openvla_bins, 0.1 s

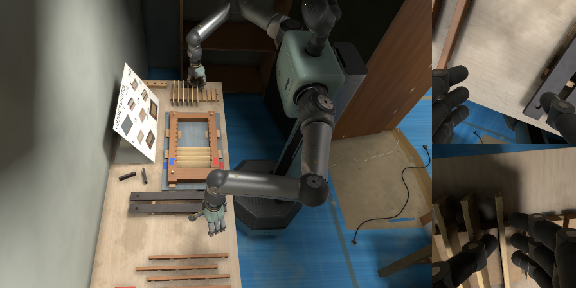R -107 -342 1784, 1 58 81, 100 -5 2, 12, tips 0 -16 145, 23 14 147, 0 14 147, -23 14 147. L -21 300 1211, -8 58 81, -42 -76 50, 72, tips 0 46 145, 23 -44 147, 0 -44 146, -23 -44 147. Base. Camera 1289, 9 -59 -81

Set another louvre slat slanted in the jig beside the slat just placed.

128 129 129 128 128 128 8 128 128 128 128 128 128 128 128 128 128 128 128 128 128 128 128 128 128 146 128 128 128 128 128 128 128 128 128 128 128 128 128 128 128
